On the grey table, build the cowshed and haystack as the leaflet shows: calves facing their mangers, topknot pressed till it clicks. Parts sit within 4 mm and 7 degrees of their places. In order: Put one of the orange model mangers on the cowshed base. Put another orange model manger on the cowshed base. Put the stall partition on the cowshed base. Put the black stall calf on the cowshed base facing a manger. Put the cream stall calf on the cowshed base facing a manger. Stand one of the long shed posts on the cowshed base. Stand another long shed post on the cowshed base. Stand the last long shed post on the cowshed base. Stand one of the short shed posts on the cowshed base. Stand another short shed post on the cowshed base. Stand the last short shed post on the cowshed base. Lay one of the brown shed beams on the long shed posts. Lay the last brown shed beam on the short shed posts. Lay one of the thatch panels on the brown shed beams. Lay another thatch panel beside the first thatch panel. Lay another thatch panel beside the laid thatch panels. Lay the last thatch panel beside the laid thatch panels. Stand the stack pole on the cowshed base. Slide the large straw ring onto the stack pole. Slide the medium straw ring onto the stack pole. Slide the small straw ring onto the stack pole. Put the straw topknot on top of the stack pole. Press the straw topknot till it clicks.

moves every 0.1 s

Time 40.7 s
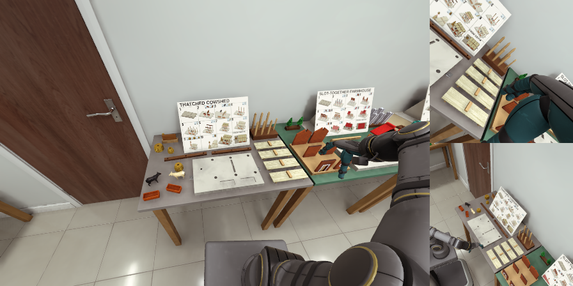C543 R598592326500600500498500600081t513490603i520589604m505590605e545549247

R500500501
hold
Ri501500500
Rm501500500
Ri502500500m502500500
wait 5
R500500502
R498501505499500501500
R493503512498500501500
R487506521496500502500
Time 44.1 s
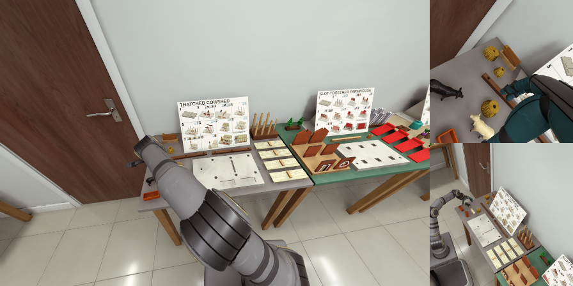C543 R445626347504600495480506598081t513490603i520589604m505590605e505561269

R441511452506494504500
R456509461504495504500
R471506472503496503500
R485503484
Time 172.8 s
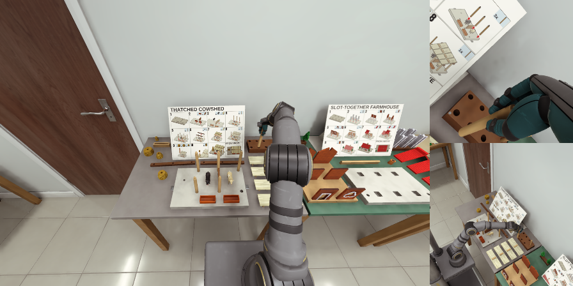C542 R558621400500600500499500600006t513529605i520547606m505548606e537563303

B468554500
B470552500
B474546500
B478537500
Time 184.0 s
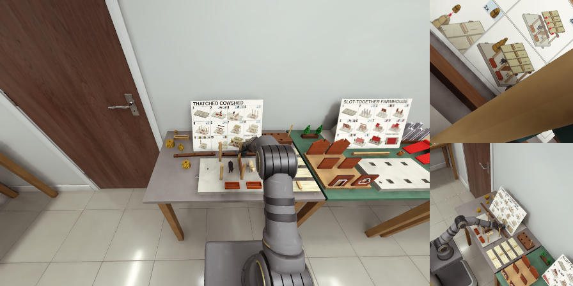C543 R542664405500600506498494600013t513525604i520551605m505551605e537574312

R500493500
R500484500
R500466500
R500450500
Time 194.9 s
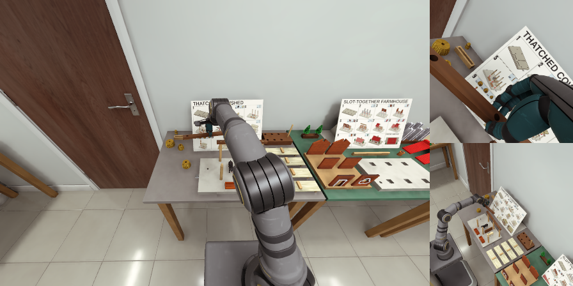C543 R495612386496600497480502598013t513527604i520552605m506553605e519559288

R565496454499504499500
R565503453500507499500t503514495
R565510452500509498500
R563515452501511498500
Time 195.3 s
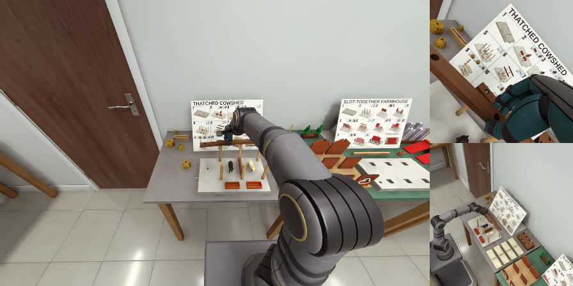C543 R516612371497600498488502599013t513527604i520552605m506553605e534551272

R559520454501513497500
R553524459502514497500
R537526471
R520525485
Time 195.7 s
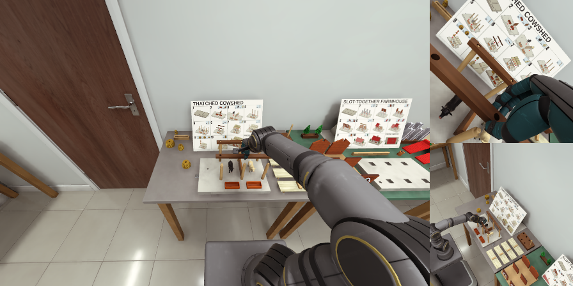C543 R532620359499600500501500600013t514527604i520552605m506553605e546551259

R507518495500502499500
hold
hold
hold
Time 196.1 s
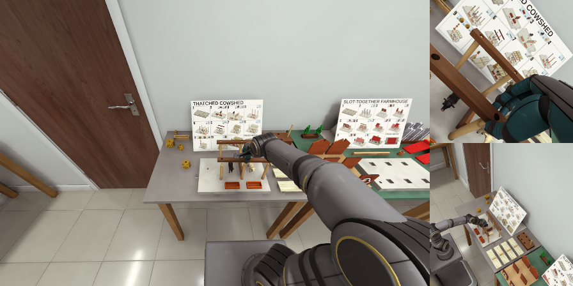C543 R532623358499600500502500600013t514527604i520552605m506553605e546551258

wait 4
R500500501
hold
hold
R501501501
R501502501500499500500
R502503501500498500500
R502504501500497501500
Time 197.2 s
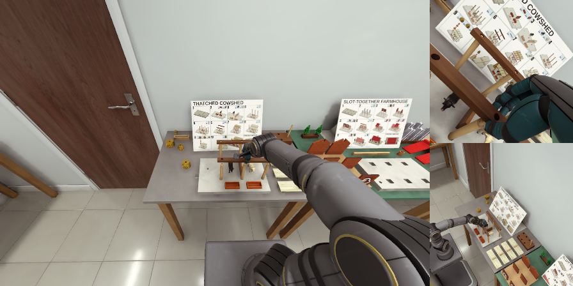C543 R533624358499600500501500600013t514527604i520552605m506553605e546551259

R501505501
R501506501
R500506501
R501506501
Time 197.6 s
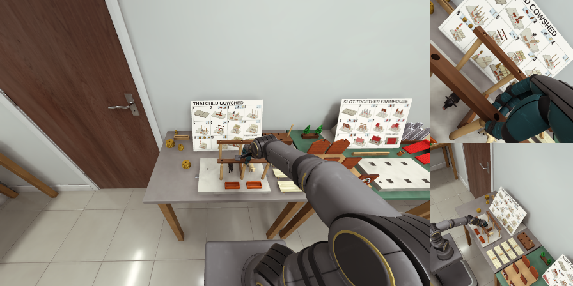C543 R533626358499600500499500600013t514527604i520552605m506553605e546551260

R501506501
R501507500
R500507500499500500500
R500506500
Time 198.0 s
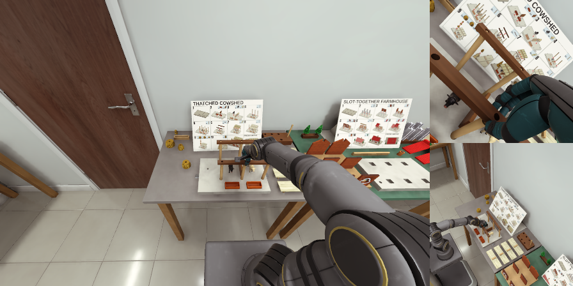C543 R533628358499600500499500600013t514527604i520552605m506553605e545550261

R500505500
R500505500
R500505500
R500505500
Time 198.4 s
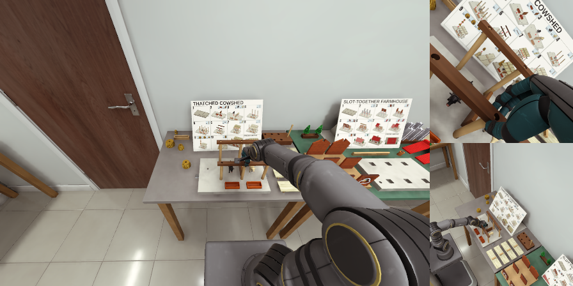C543 R533630358499600499499501600013t514527604i520552605m506553605e545550261

hold
hold
hold
R501502501t501511497i499494498m499496498
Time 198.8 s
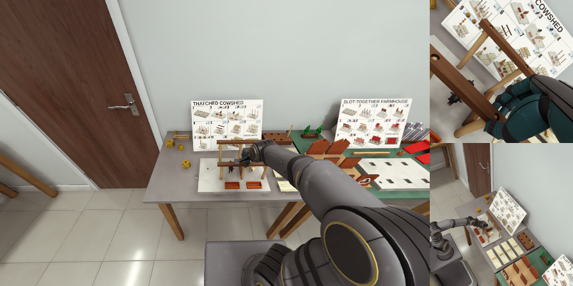C543 R533631358499600499499500600013t514527604i520552605m506553604e544550262

Rt500504499i500498499m500498499
Rt500499500i500501500m500501500
R500501501t500499500i500501500
R500499500t500498500i500502500m500502500
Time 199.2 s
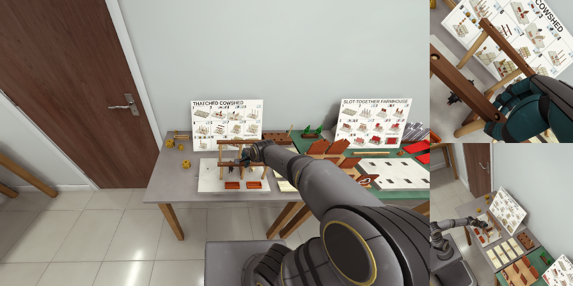C543 R533631358499600499499501600016t513525604i520553605m506554604e544550262

R500496500t500498500i500503500m500503500
R500490500t500495500i500505500m500505500
R503485500500502500500i500505500
R518479499500511500500m500503501
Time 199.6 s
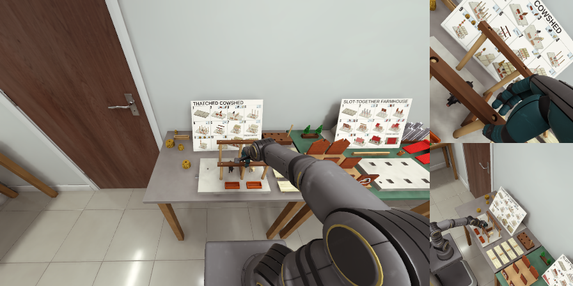C543 R533629358499600499499501600024t513521604i520558605m506558604e545550261

R536475497500523500500t500499500i500501500m500500501
R555479494500536499500
R568487492500544499500
R575497491499549499500
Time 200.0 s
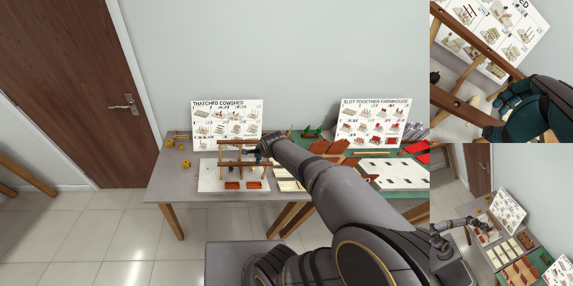C543 R547622356499600500532501595026t513520604i520559605m506558605e545551256

R577505490499551499500
R577514490500551499500
R576521491500550499500m500501500
R573528491500548499500
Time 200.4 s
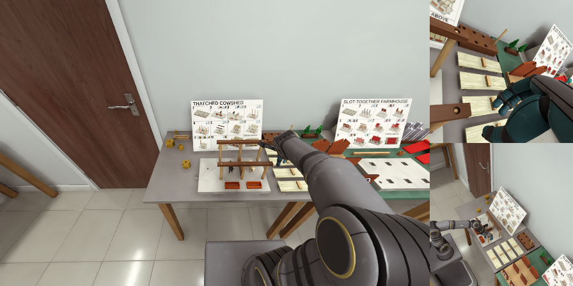C543 R572625353499600500578501563026t513520604i520559605m506558605e541550262

R571533491500546499500
R566538491499543499500e493510559
R559540492499539499500
R543536495500529499500
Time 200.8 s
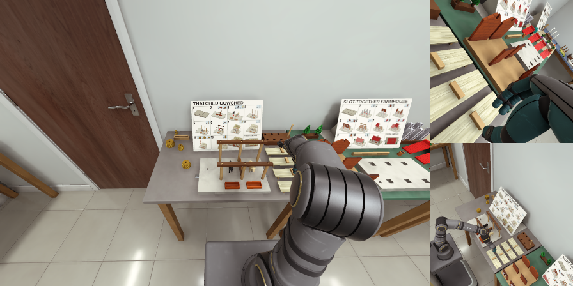C543 R593636350499600500598502518027t513520604i520559605m506559605e539553280

R528529497500518498500
R514518498
hold
R501503500500501500500
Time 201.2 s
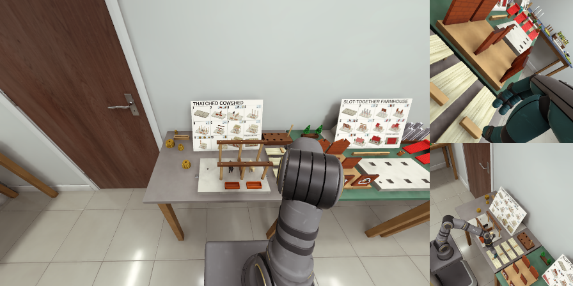C543 R601644349500600500600500503027t513520604i520559605m506559605e539556289

hold
R500500501
hold
R500503501
R500509500
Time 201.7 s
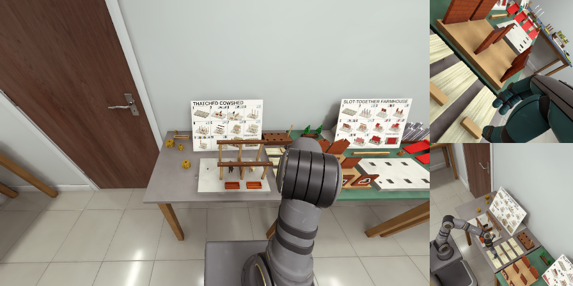C543 R601644349500600500600500502027t513520604i520559605m506559605e539556290

R500520500
R501533499500501500500
R501538499m500499500
R501534499t500505499i499498500m500497499
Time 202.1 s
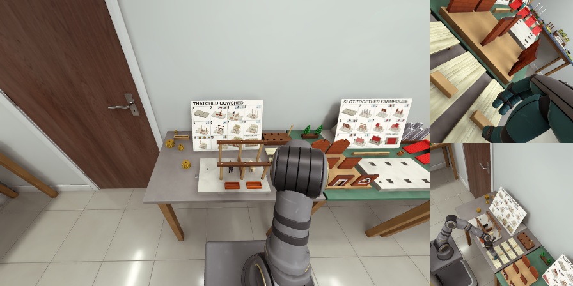C543 R601654349500600500600500501026t513520604i520559605m506559605e538559295

R501523500t500501500m500497500
R500512500t500503500i500496500m500495500
R500505500t500502501i500496500m500496500
Ri500496500m500495500
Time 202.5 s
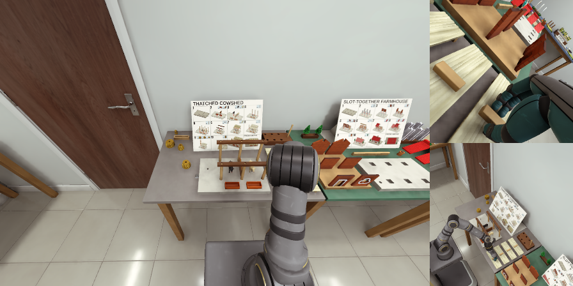C543 R601659349500600500600500501019t513523604i520555605m506554605e537561299

Rt499503500i500496500m500495500
Rt499504500i500496500m500495500
Rt500505500i500496500m500495500
Ri500496500m500495500
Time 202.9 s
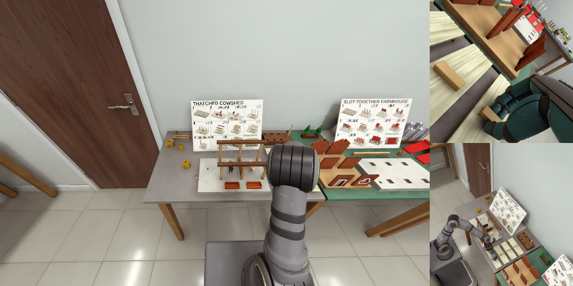C543 R601659349500600500600500501011t513526605i520550605m506549606e537561299

Rt500499500i500495500m500500499
Ri500495500m500500499
Rt500508498i500498499m499496498
Rt501516495i499497498m499493497
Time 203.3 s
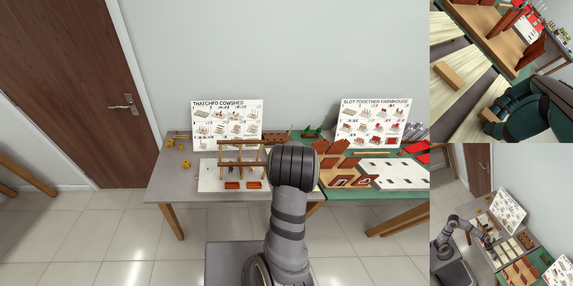C543 R601659349500600500600500501010t512526605i520548605m505548605e537561299

Rt502521493i498495497m499491497
Rt502519494
Rt502517494i499493497
hold
Rm500491495
hold
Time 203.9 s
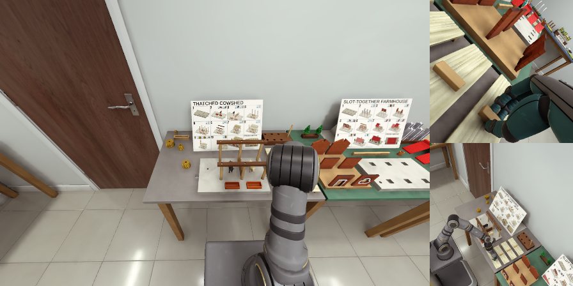C543 R601659349500600500600500501008t513528604i520549605m506548605e537561299

hold
R500492500
R500481500
R500462500
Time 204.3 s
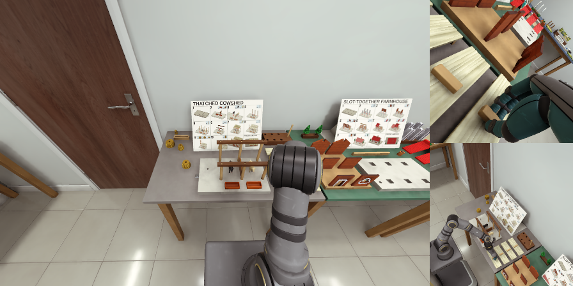C543 R601655349500600500600500501008t513528604i520548605m507548605e538561297

R499446500500498500500
R492437499501491500500
R481437497502481500500
R467446494504467499500
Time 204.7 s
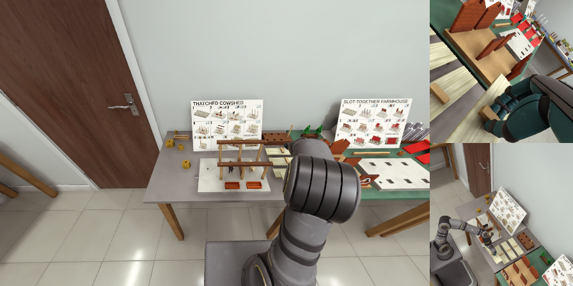C543 R597636349500600501599500514008t513528604i520548605m507548605e539554283

R455456493506455498500
R447465494506447497500
R444468499507444496500
R445470515506445495500
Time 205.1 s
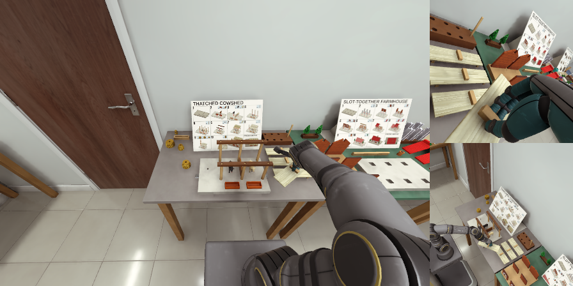C543 R580624348501600509575494566008t513528604i520548605m507548605e544551256

R446472532506447495500
R448473547506449494500
R450474554506451494500
R453478554506454493500e530504529
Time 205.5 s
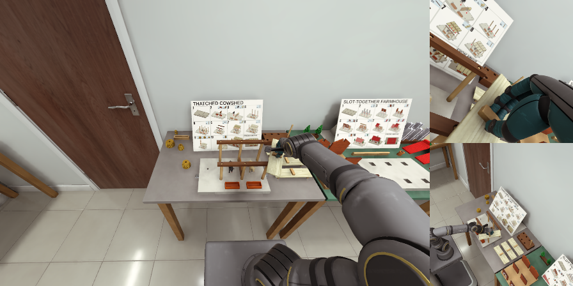C543 R563615361500599515527485595008t513528604i520548605m507548605e551552252

R458485549506459493500e532506533
R471500534504471495500e524506528
R485511519
R495513508
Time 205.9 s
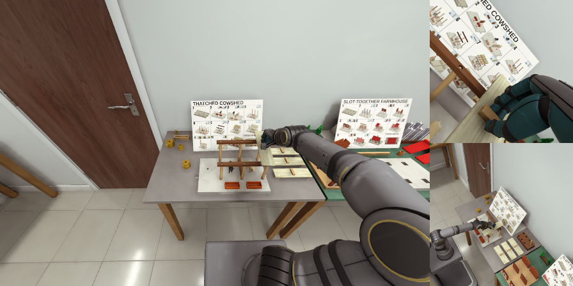C543 R554615372500598519496481598008t513528604i520548605m507548605e559554261

hold
R500503501
hold
hold
hold
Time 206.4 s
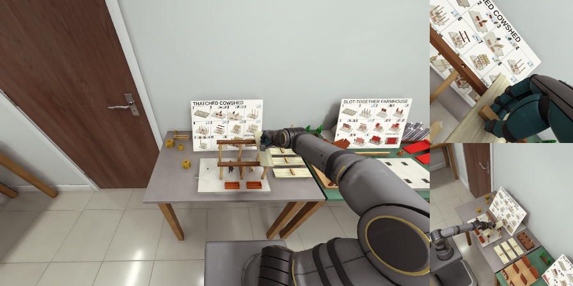C543 R554616372500598520495481598008t513528604i520548605m507548605e559554262

R501503500501500499500
R501506500501500498500t501517494i498494498m498490495
R501509500
R501510501
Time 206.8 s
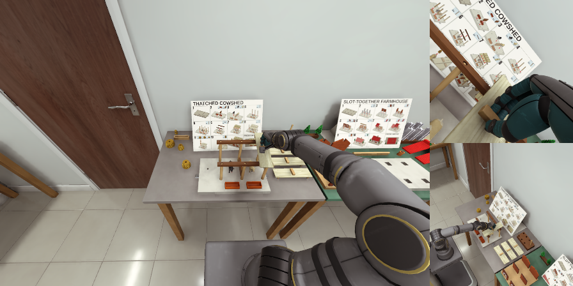C543 R554618372502598520495480598008t513528604i520549605m505548605e558553262

R501509501
R501507502
R500505502
R500505502
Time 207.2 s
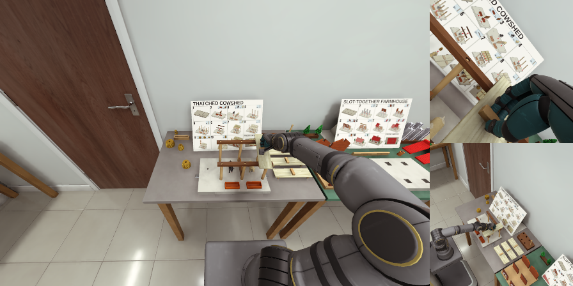C543 R554620372502598520495480598008t513528604i519549605m505548605e558553264

hold
hold
R500501500
hold
hold
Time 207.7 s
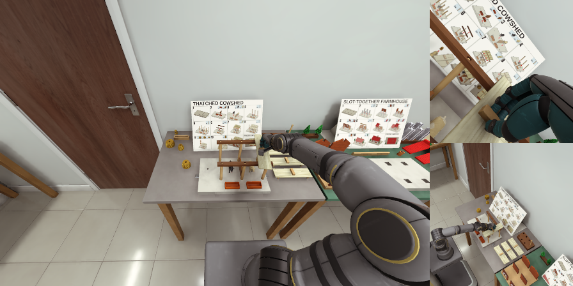C543 R554621373502598520495480598008t513528604i519549605m505548605e558553264

Rt500516495
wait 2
Rt500508497i500497499m500495498
Rt500500499i500501500m500499500
Rt500499500m500501500
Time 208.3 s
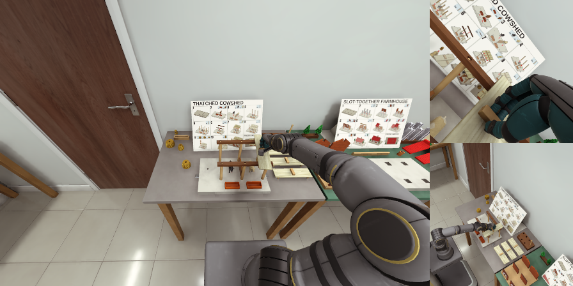C543 R554621373502598520495480598010t513526605i520550605m505548605e558553264

Rt500499500i500502500m500502500
Rt500499500i500502500m500503500
Rt500498500i500503500m500503500
Rt500493500i500508500m500510500
Rt500494500
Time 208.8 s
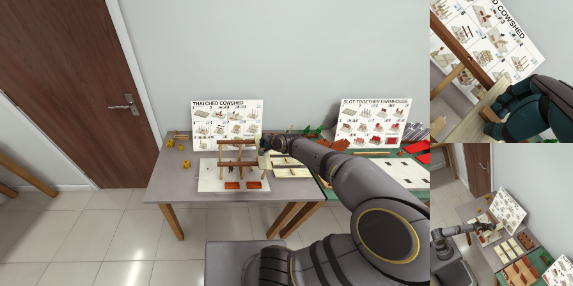C543 R554621373502598520495480598017t513523605i520554605m505553605e558553264

hold
hold
Ri500501500
hold
R501496501
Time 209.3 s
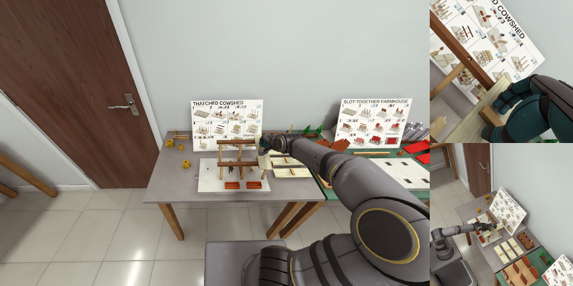C543 R554621373502598520495480598028t513519605i520559605m505560605e558553264

R501488501
R506479499500508500500
R516474496500521501500
R528485494500536503500
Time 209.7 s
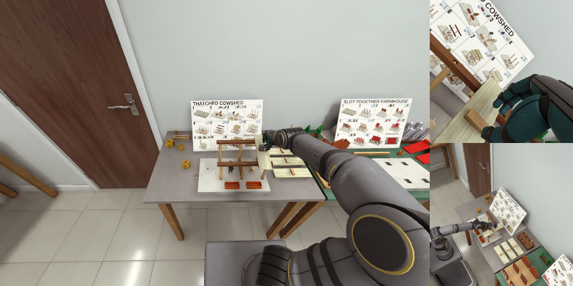C543 R557614372504598520507479598028t513519605i520559605m505560605e554552262

R540507492499549506500
R549528493498556509500t500501500i500499500m500499500
R555540494498560510500
R558544496498560509500
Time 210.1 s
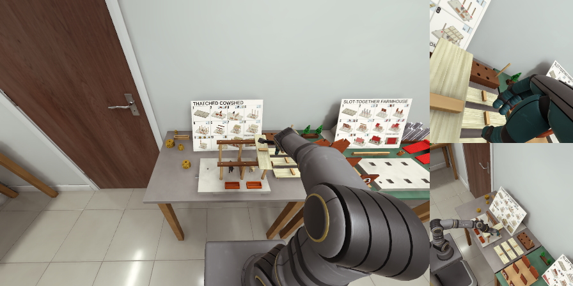C543 R573623369506599514564485576027t513519605i520558605m505559605e541550268

R560546498497559508500e470516568
R560545500496556507500
R559543501495553507500
R551538502494544506500
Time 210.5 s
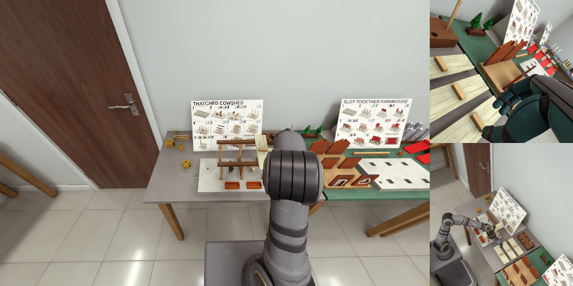C543 R592637369504600506597495524026t513520605i520558605m505559605e533557291

R540530504494532505500
R526520504495518504500
R514510503497509502500
R506504501499503501500
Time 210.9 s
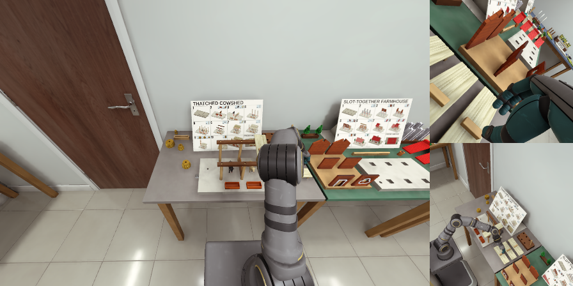C543 R600644369500600500600500502026t513520605i520558605m505559605e535566304

hold
hold
hold
R500505500
R500514500
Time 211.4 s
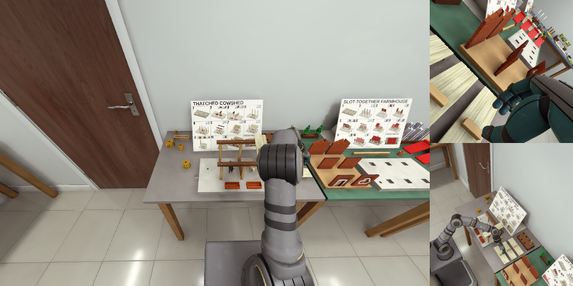C543 R600645369500600500600500502026t513520605i520558605m505559605e535567305

R500527499
R500537498t500503500i500498500m500497500
R501537498t500504499i500499500m500498499
R501530499t500508498i500497500m500496499
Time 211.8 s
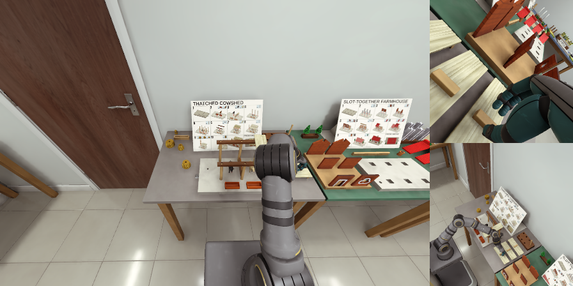C543 R600656369500600500600500502022t513522604i520557605m505557605e535570309

R501518499500501500500t499504500i500497500m500496500
Ri500496501
Rt500501501i500496500m500496501
Rt500503500i500495500m500496500
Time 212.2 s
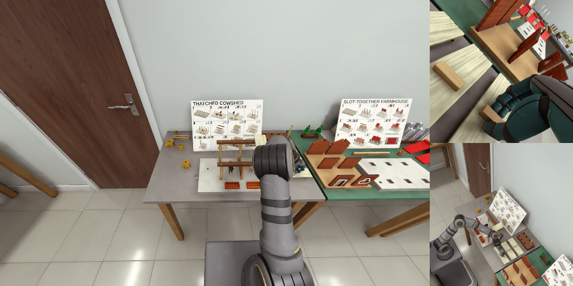C543 R600659369500600500600500501014t513526604i520553606m505552605e535572311

Rt500504500i500494500m500495500
Rt500504500i500495500m500495500
Rt500501500i500498500m500499500
Rt501507498i500497499m500498499
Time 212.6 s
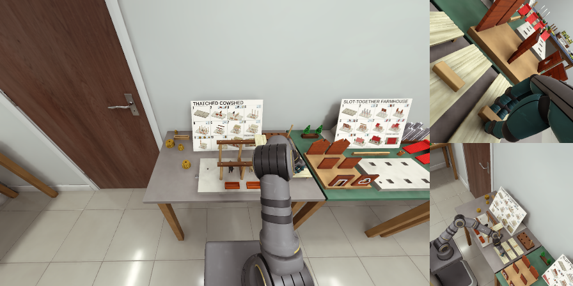C543 R600659369500600500600500501011t513526605i520549606m506550606e535572311

Rt501513495i499495497m499495497
Rt502517494i499493497m499493496
hold
Ri498491497m500492496
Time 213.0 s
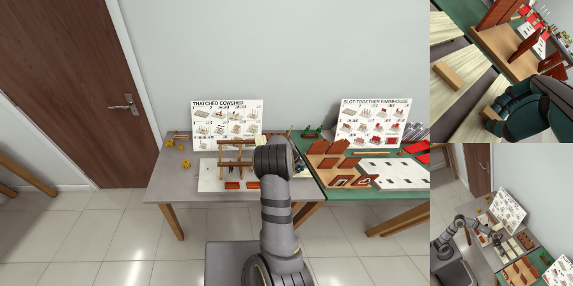C543 R600659369500600500600500501008t513529604i520549605m505549605e535572311

hold
Rm500492497
hold
hold
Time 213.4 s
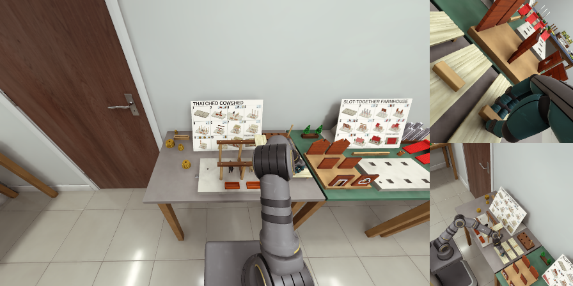C543 R600659369500600500600500501008t513528604i519549605m506549605e535572311

R500491500
R500481500
R500462500
R500446500
